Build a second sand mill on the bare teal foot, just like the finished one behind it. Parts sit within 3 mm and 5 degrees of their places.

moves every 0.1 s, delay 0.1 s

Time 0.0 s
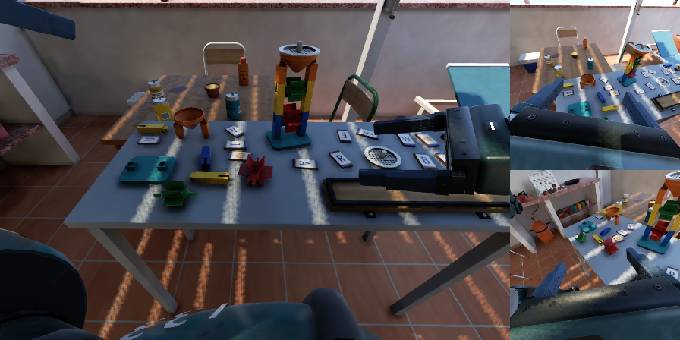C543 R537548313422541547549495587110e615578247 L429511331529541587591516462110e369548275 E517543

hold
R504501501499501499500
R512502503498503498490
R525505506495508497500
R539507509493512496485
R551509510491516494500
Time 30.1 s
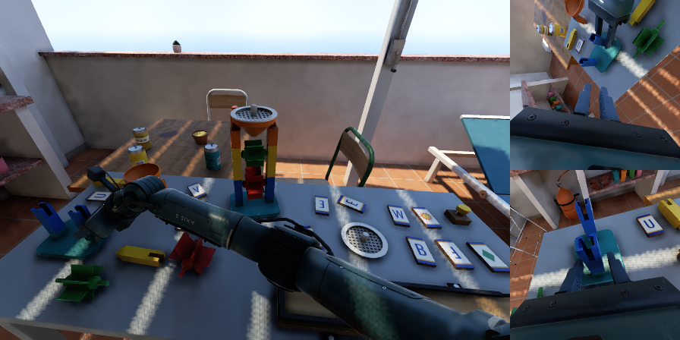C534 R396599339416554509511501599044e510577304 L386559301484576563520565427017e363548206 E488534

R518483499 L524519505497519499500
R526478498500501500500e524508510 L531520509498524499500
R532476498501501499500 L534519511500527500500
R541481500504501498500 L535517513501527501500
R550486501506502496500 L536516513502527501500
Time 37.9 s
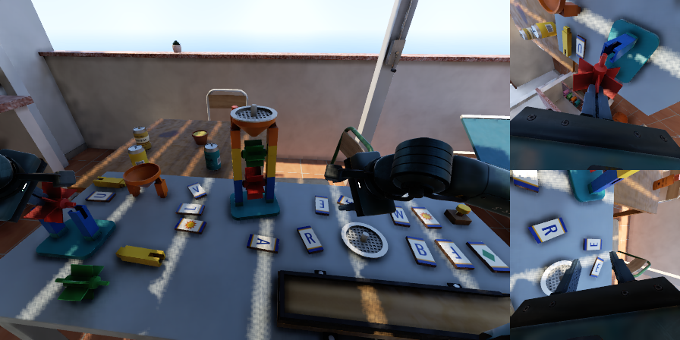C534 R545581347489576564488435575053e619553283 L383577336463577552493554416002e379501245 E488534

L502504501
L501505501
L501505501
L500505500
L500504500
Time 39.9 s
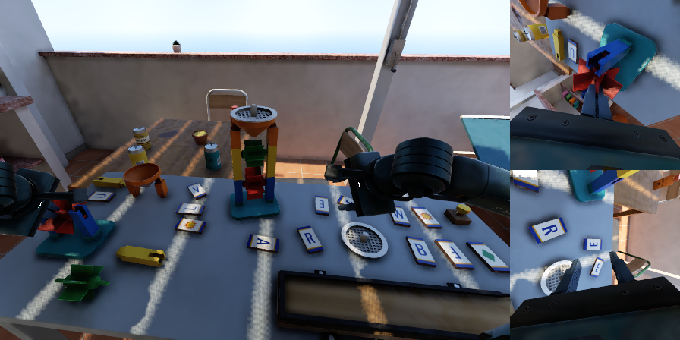C534 R545581347489576564488435575053e619553283 L384587336463577553493554416002e378504250 E488534

hold
hold
L500500500500500500500
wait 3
L500500501500500500511
hold
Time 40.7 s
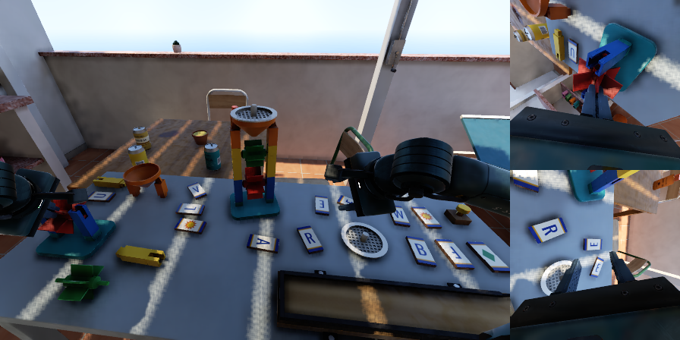C534 R545581347489576564488435575053e619553283 L384587336463576553493554416002e378504250 E488534

hold
hold
hold
hold
R492502499499500503500 L501497498
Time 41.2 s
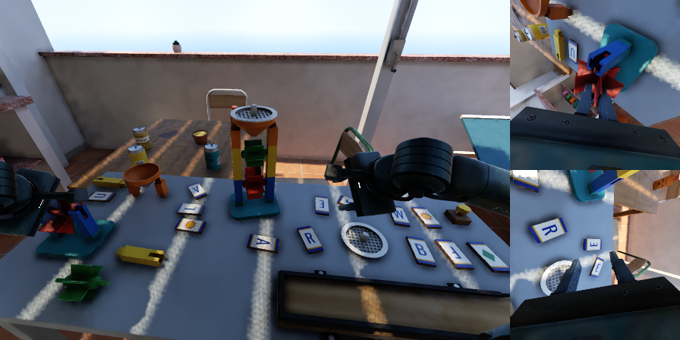C534 R545581347489576564488435575053e619553283 L384587336463576553493554416013e378504250 E488534

R482505499497501506500 L502493495
R468509498494501511500 L505486491
R455511497492500516500 L509480488
R445511495490500518500 L510474485500500499500
R440510494489500519500 L509471482499499497504
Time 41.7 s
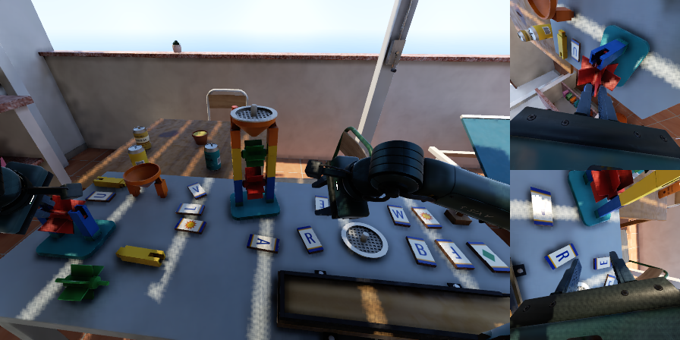C534 R530585346475578557501441581053e614559290 L387580332463576553493554416013e378502246 E488534

R439509493489500517500 L504473477498498491500
R440509491489500516500 L500478473497498485513
R440508490489500514500 L494485468496497479500
R441508489489499513500 L491490466494496474520
R441507487489499511500 L489492464493495471500e476552457
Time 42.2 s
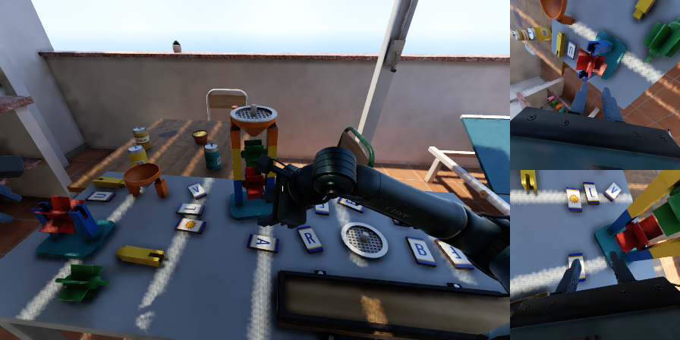C534 R498590341452578540515462591053e595573304 L388568319482586548509550414030e373504226 E488534

R442507485489499510500 L489491464494495471513e479562464
R442506484489499509500 L490491464494495471500e483572474
R443506483489499508500 L491491464493495470507
R444507482489499507500 L491491464493496470500
R446506481490499506500 L491490464493496471500
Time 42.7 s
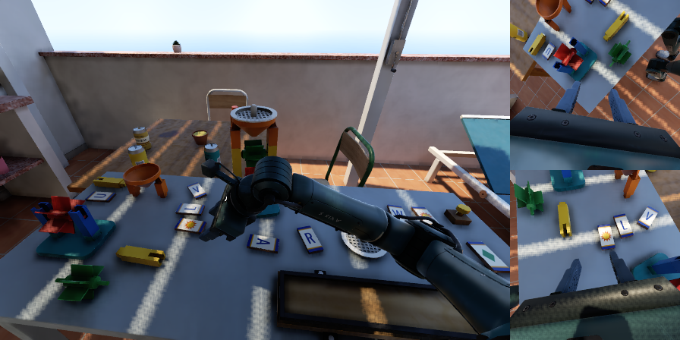C534 R467593333439575523518485597053e571582311 L383562300526588539538528412053e363538210 E488534

R450506481491499505500 L491491466493496473500e506548503
R456505483492500504500 L491491470494496476500e505523496
R468504487494500502500 L493493477495497482500e503510494
R481502491496500501500 L495495485496498488500e502505495
R492500496 Le501501497
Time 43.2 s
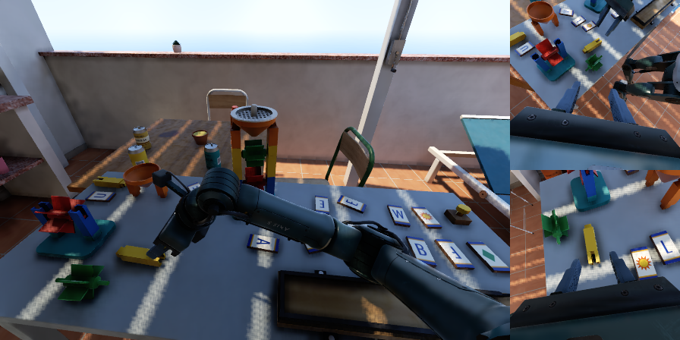C534 R446596325434574512518500598053e550586312 L379557286557574534548504412053e365562211 E488534

L499499498
R500500500
hold
R499501500
R497504501
R494508502
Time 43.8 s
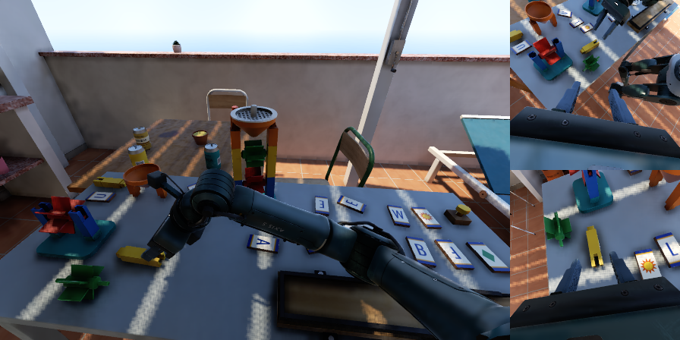C534 R443596324433574511518501598053e548587312 L378557284560572533549500413053e365562210 E488534

R490514503
R486519502
R484521502
R485520502
R488516502501500500500
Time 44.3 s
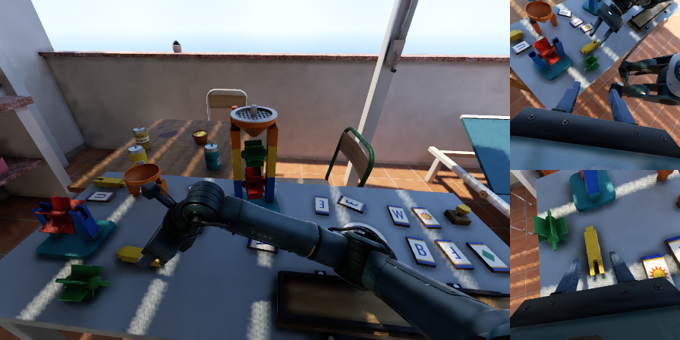C534 R437604325433574511518501598053e544589310 L378557284560572533549499413053e365562210 E488534

R490511502
R493508499
R495505498
hold
hold
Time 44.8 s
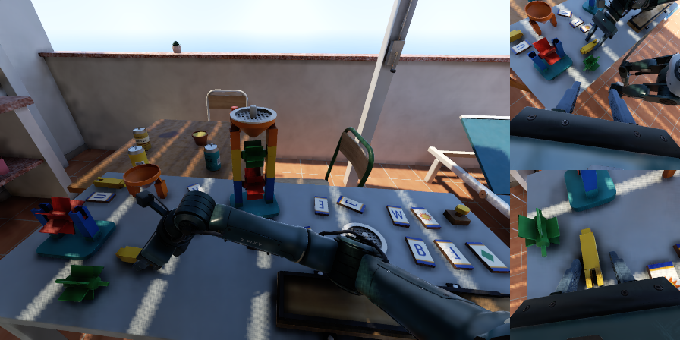C534 R433609327434574513519500598053e541590309 L378557284560572533549500413053e365563210 E488534

R498502496498499500460
R498502496498499500460
R497502497499500500460
R497502497499500500460
R497502496499499500466
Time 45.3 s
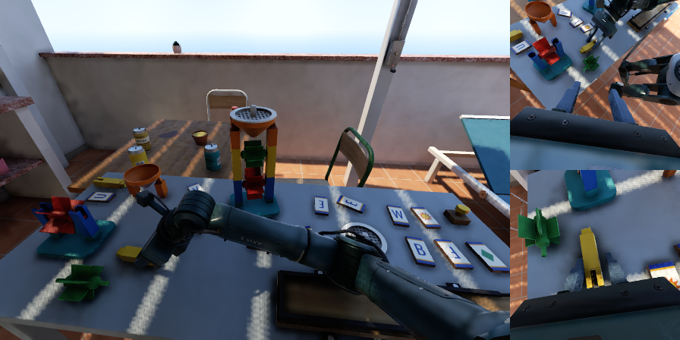C534 R433609328434574513519500598034e540589309 L378557284560572534549500413053e365563210 E488534

hold
hold
hold
R498496499
R498489501499501500500
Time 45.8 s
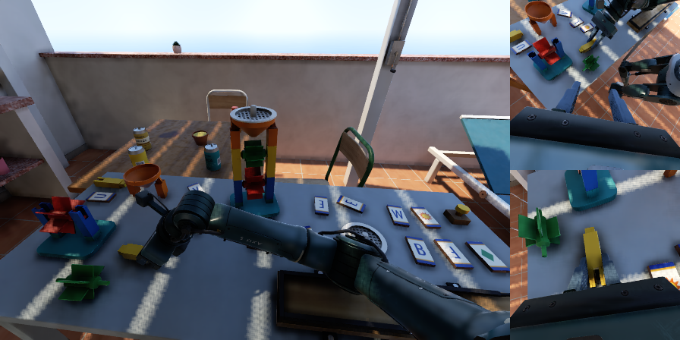C534 R433609327434574512518500598025e540589309 L378557284560572534549500413053e365562210 E488534

R499478501497504500500
R501470497494507499500 L500500500
R501466492489511498500
R500466489484515497500
R499467487481518496500
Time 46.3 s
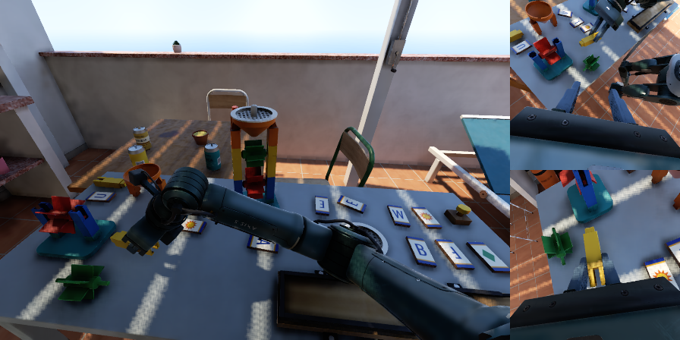C534 R433595325437577511531512594025e537585311 L378557284560572533549499413053e365562210 E488534

R500469487480519496500
R500472488480520496500
R500473488479520496500
R500475488479519496500
R500477489480519496500e488480505
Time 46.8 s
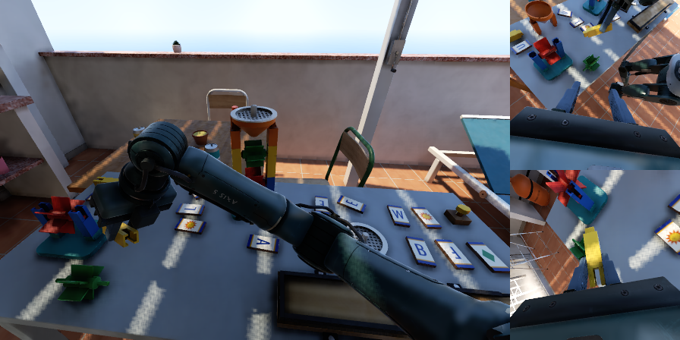C534 R433580318445583502562540568025e525578312 L378557284560572533549499413053e365562210 E488534

R500479490480519496500e496475510
R500480491480520496500e499472511
R500481491479520496500e498478507
R500483491479519496500e498482505
R500484492480519496500e500485504
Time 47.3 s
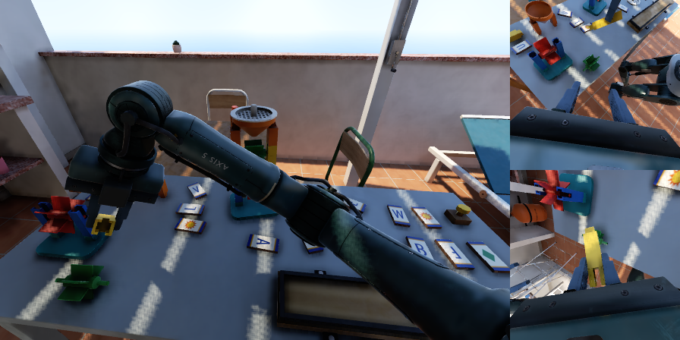C534 R433568313450586489582552524025e522565316 L378557284560572533549499413053e365562210 E488534

R500485493480520496500e498489502
R499485493480520497500e501489503
R499487492480519497500e502491503
R499487494480519496500e498496500
R499488494479519496500e496501498
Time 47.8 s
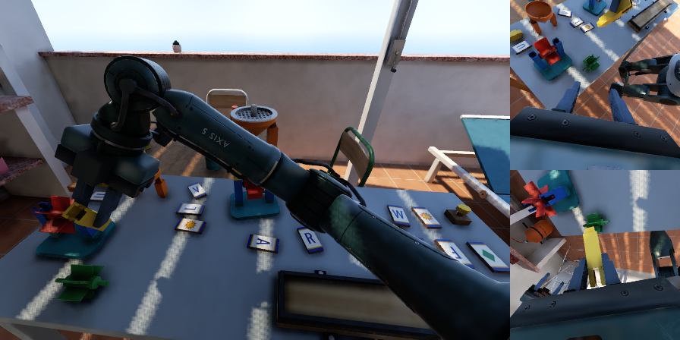C534 R433561309449582476585546475025e522559317 L378557284560572533549499413053e365562210 E488534

R499489494480519496500
R499489495480519496500
R498489495480519496500
R498490495479520496500
R499490496480519497500
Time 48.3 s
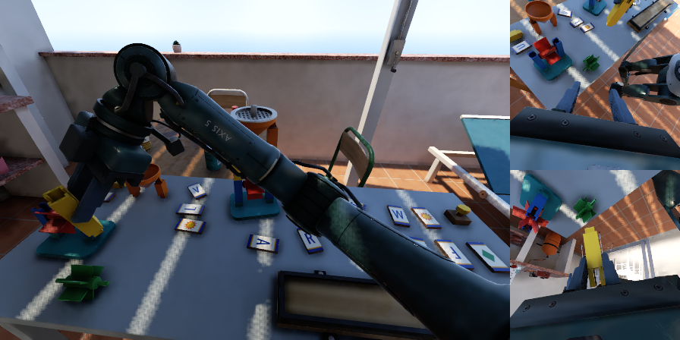C534 R432555306444575465572522434025e520560316 L378557284560572533549499413053e365562210 E488534

R499490497482518497500
R499493498486514497500
R499496498491508498500
R500498499496504499500
hold
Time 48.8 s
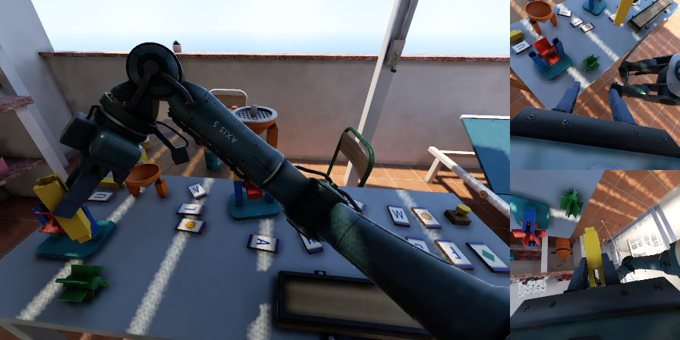C534 R432551305438568461554500416025e521562316 L378557284560572533549499413053e365562210 E488534

R500500500
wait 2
B500502499
B500504496
B500508493
B500511490
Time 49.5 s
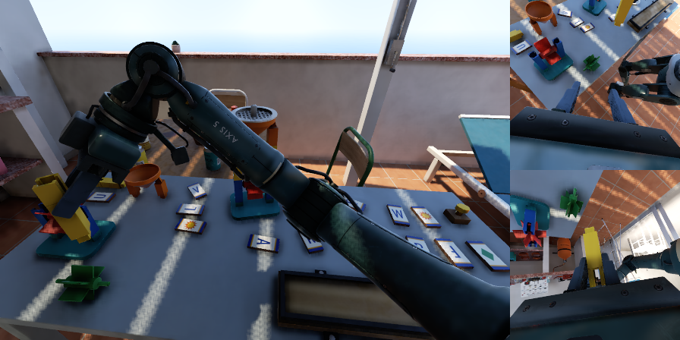C534 R432551305438568461553499415025e521563316 L378557284560572533549499413053e365562210 E488534

B500515487
B500518484
B500520481
B501523479
B501526476
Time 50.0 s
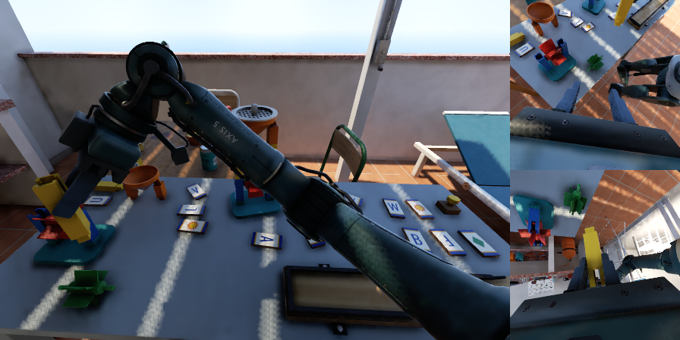C534 R432551305438568461553499415025e521563316 L378557284560572533549499413053e366562209 E488534

B501528474
B500530472
B501533471
B501535469
B501536467
